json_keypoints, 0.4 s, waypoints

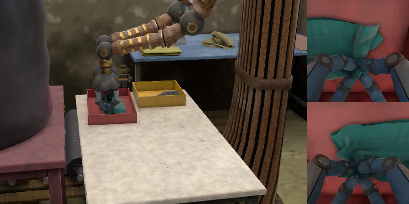R 656 -107 42, 0 0 -100, 66 75 0, 11, tips 0 -18 175, 15 -1 173, -2 13 172, -10 2 171. L 647 46 42, -1 -1 -100, -75 66 0, 13, tips 0 18 174, 17 1 174, -1 -15 173, -15 1 173. Base. Camera 603 2006 808, -8 -93 -35, -100 9 1
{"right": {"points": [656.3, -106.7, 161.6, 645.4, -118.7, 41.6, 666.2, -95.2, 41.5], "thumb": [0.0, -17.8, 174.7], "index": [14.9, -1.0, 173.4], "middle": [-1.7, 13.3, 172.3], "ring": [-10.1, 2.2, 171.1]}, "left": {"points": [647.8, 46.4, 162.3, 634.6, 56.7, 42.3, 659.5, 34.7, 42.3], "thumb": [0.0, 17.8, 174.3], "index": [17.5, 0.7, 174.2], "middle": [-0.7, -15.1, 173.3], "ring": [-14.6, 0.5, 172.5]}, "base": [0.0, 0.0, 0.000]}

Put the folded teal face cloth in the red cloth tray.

{"right": {"points": [657.8, -106.5, 158.6, 651.5, -114.0, 38.6, 664.7, -99.0, 38.6], "thumb": [0.0, 4.0, 160.4], "index": [-16.2, 0.4, 150.3], "middle": [0.5, -14.7, 151.8], "ring": [15.4, -0.2, 151.1]}, "left": {"points": [649.2, 46.9, 158.5, 641.5, 53.0, 38.5, 656.7, 39.6, 38.5], "thumb": [0.0, -3.2, 160.0], "index": [-15.0, 0.3, 150.8], "middle": [0.2, 14.5, 151.1], "ring": [14.6, 0.1, 151.4]}, "base": [0.1, 0.0, 0.000]}
